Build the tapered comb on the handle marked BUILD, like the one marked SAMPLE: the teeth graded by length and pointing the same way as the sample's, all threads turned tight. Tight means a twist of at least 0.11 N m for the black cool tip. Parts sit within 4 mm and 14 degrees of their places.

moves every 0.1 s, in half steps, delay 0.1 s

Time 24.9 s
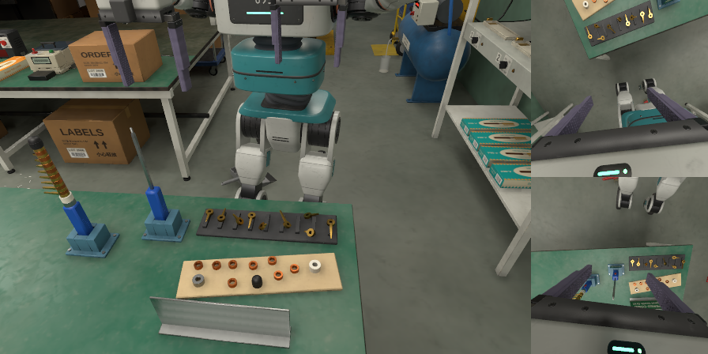C538 R438565415500600500595500468128e397514477 L518569447500600500405500532128e587520424

hold
B502500505
B506500518
B511500535
R502502497 B515501550
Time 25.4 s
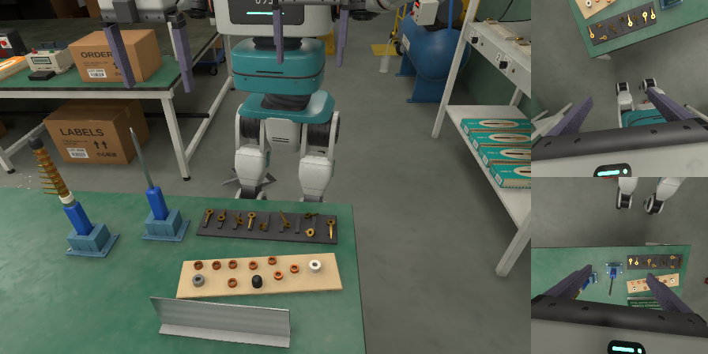C538 R443565410500600500596500473128e399514469 L521569446500600500404500526128e591520426

B518501560
R504500498 L503500500 B519501564
B519501562
B517501554
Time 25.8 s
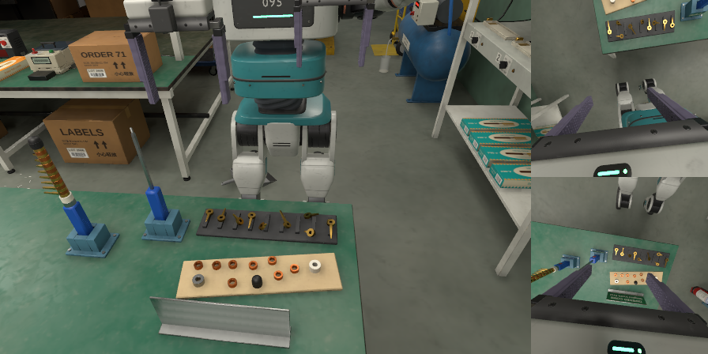C538 R464565391500600500600500492128e410514441 L533569442500600500400500508128e606520436

B513501542
B508500527
R496498502 B503500511
L497500500
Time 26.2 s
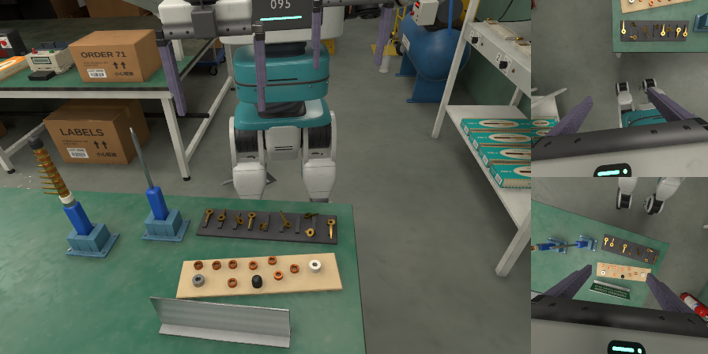C538 R475565384500600500600500501128e416514429 L540569441500600500400500499128e613520441

R496500502 L497500500
hold
hold
R498502499500500500460
R498516493500502500460
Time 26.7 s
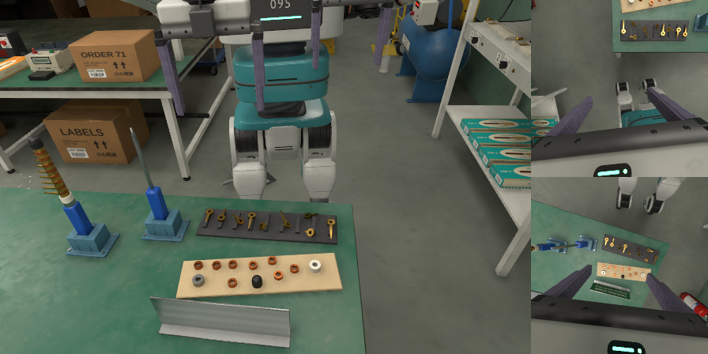C538 R474565385500600500600500501128e416514429 L539569441500600500400500499128e612520441

R494530488500506500460
R493536485503518500500
R495534484503530500460
R498530486503536500460
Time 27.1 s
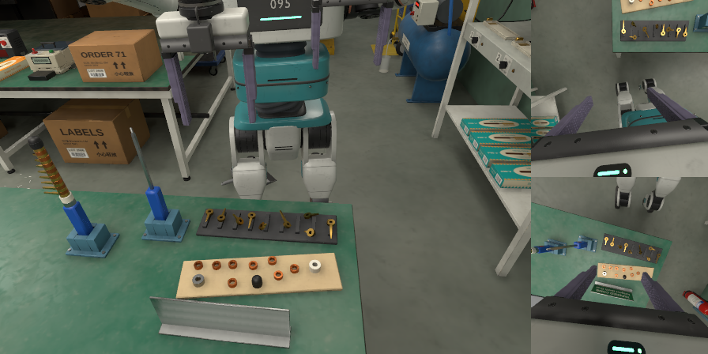C538 R473571382500600501600500491083e416517428 L539569441500600500400500499128e612520441

R499524487503536500460
R500518490504536498478
R499516492504538498500
R499518492503538500500
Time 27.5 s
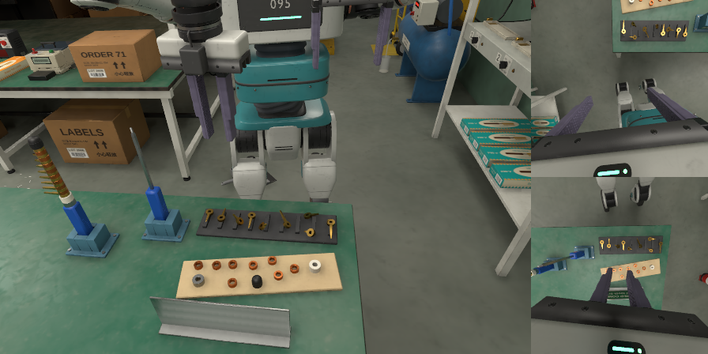C538 R473577379502600504593500464033e416519427 L539569441500600500400500499128e612520441

R500516490503538500500
R500516490502536497500
R499516492502536497500
R497516490502538497500e497500500
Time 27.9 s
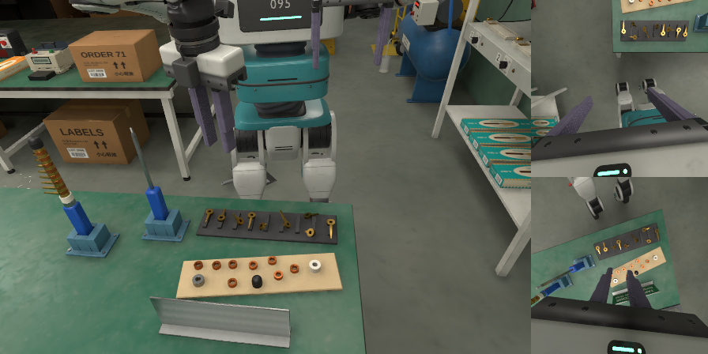C538 R472580377504600505579500439033e416521426 L539569441500600500400500499128e612520441

R500516490502538497500
R500516490502536497500
R497518490502536497500
R497516490502538497500
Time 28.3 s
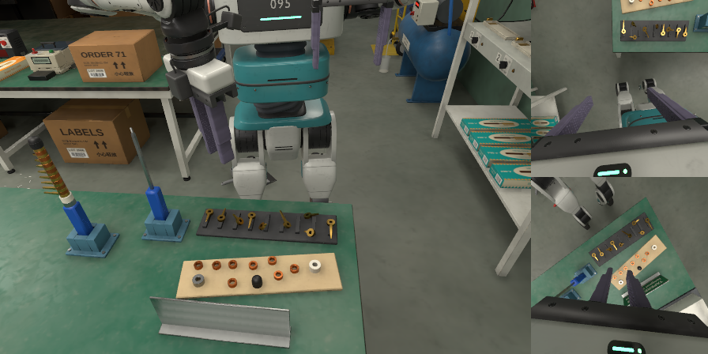C538 R472584375508600506558500419033e415522426 L539569441500600500400500499128e612520441

R499516492502538497500
R500516490501536496500
R498516489501536496500
R495516489501536496500
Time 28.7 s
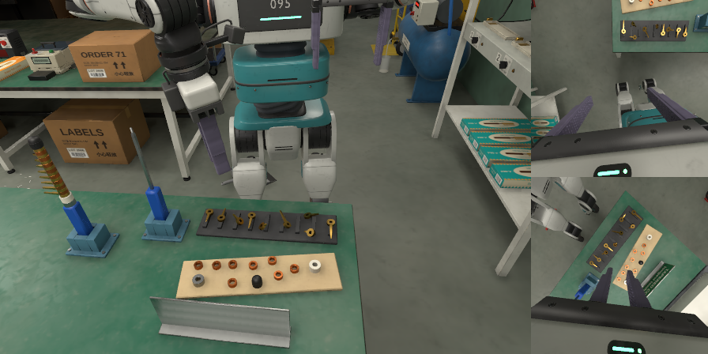C538 R472588373512599504532500405033e413524427 L539569441500600500400500499128e612520441

R497518490501538496500
R497518490500538497500
R497516488500536497500
R495514489501536496500
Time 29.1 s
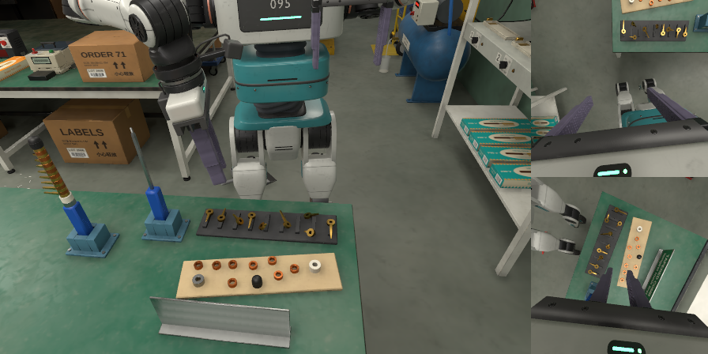C538 R471591371516599500504500400033e411525427 L539569441500600500400500499128e612520441

R497516490501538496500e487500508
R497516490498538496500e488498506
R495516489498536496500e488498506
R495516489498536496500
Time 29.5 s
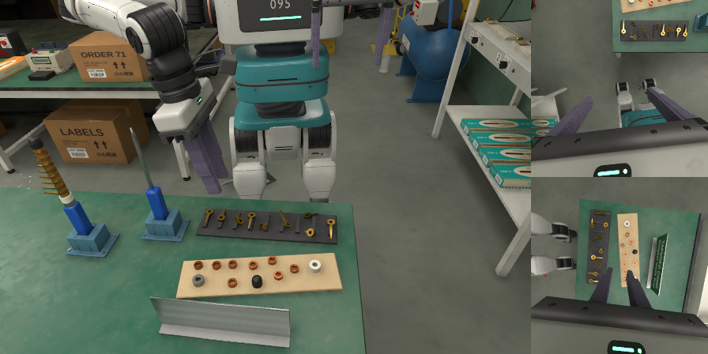C538 R470595369518598495475500403033e408525428 L539569441500600500400500499128e612520441

R495516489498538496500
R495516489498538496500
R494516491500536497500
R494516491500536497500
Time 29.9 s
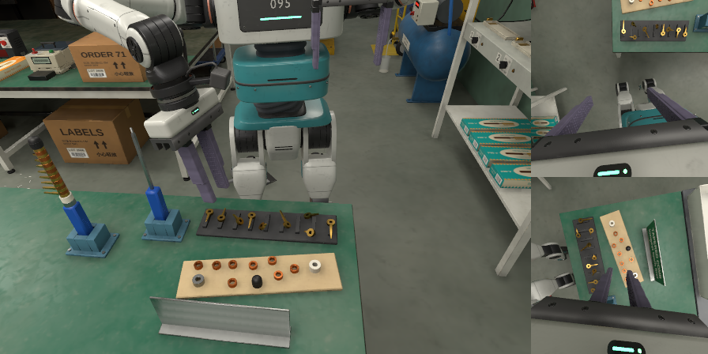C538 R469599366519598489449500414033e406525429 L539569441500600500400500499128e612520441

R494516491497538498500
R494518491497538498500
R494516491497538498500 L500500497500500500460
R493516492497538498500 L496502485500500500460
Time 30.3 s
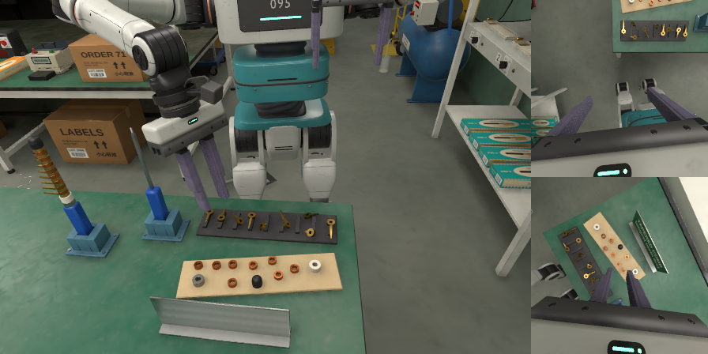C538 R468602364517597482426500433033e406525430 L539569441500600500400500499128e612520441

R494516491497536498500 L491504469502498501460
R493518492497536498500 L480514446502496507460
R493518492497538498500e507488500 L471526424506494512460
R496516492497538498500e511488498 L469538418508490516460
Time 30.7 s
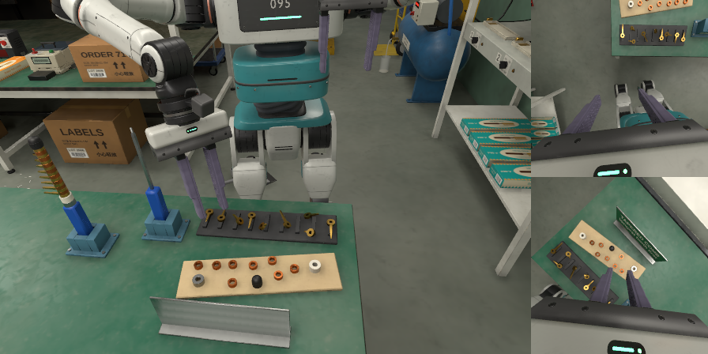C538 R466606362512596476410500456033e406524430 L536572432496600502400496497088e610525438

R496514492496538499500 L466550421507488518460
R493516492496538499500 L463558426507488518460
R492516494496538499500 L462564430507488518480e489540485
R493518492496536499500 L462570433507486518500
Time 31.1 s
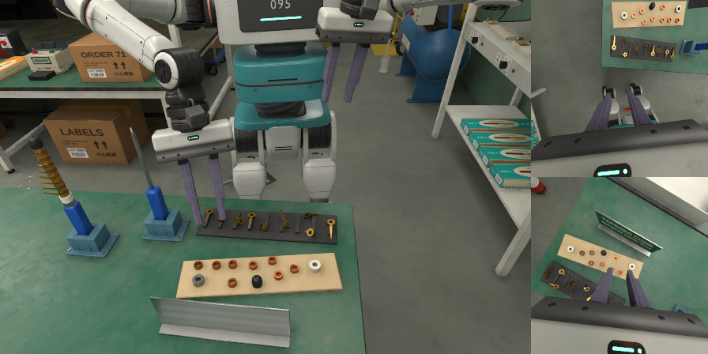C538 R465610361505595470401500484033e409523429 L528583415484598509402485487028e608535434

R493516492497536500500 L463574438506486519500
R494516495497538500500 L461578444506484519500
R494518495497538500500 L462580450506484519500
R494518495497538500500 L459584455506484519500
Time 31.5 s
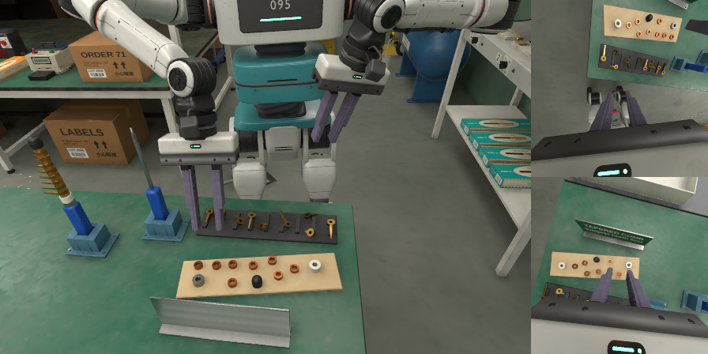C538 R464613359496594467401500513033e414523427 L520600402469594512407473475028e605546431

R492516494496538502500 L458586459506484519500
R492516494496538502500 L458586467504484518500
R494516495496538502500 L456586475503486517500
R494518495496536502500 L461576486502490511500
